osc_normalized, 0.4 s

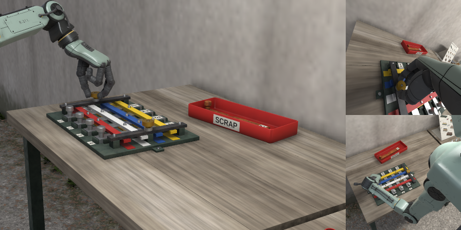R 581 71 56, 1 0 -100, 69 -73 1, 20, tips 14 35 148, 32 75 150, 7 73 148, -13 51 67. Base. Camera -261 -1365 501, 59 75 -30, 78 -62 1

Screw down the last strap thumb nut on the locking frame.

[0.000, 0.001, 0.002, 0.002, -0.003, -0.527, 0.89, 0.012, -0.005, -0.005, 0.000, 0.000, 0.000, 0.000, 0.000, 0.000, 0.000, 0.000, 0.000, 0.000, 0.000, 0.000]
